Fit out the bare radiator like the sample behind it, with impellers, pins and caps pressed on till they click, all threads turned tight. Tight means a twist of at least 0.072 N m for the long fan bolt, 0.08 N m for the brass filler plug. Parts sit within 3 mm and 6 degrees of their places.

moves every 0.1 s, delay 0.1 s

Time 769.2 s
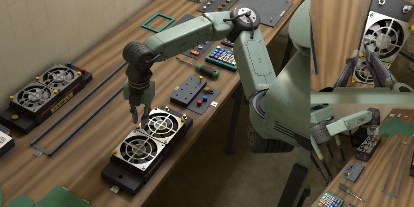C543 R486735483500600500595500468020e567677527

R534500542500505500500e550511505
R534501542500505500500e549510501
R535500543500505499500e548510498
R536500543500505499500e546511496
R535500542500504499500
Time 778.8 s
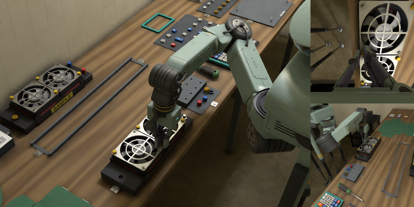C543 R502738460499600500416499555009e558690530

R500509500
R500503500
R500500500
R500498500
hold
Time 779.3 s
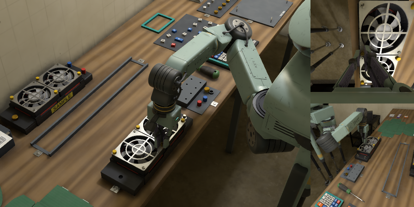C543 R502738460500600500416500555009e558690530

hold
R500499500500500499510
R500499500500500499509
R500500500
R500500500
R500496500
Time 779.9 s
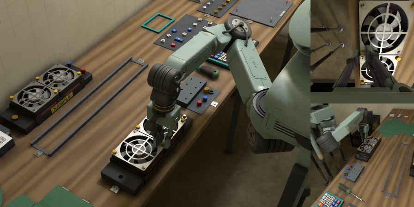C543 R502738460500600500416500555018e558689530

R501492501500500501504
R505492509
R510494519
R517496532e546497504
R523499541e560497502
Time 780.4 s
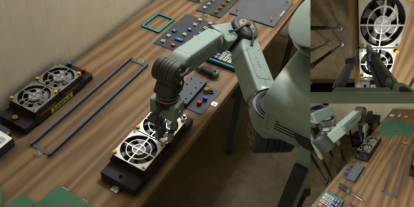C543 R505735468499600500416500555022e568689531

R527500548e569494496
R527500549e564504494
R527500549e561502489
R527500549e556501485
R528500549e553496480
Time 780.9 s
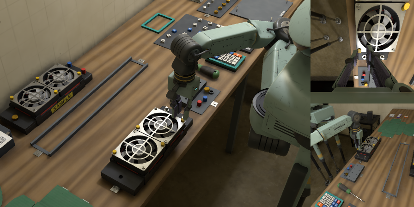C543 R520734493499600500416500555022e603689527

R527500548e546496479
R526500548e538500481
R526503547501500499500e534495480
R521512538e525497484
R515520528e516505491
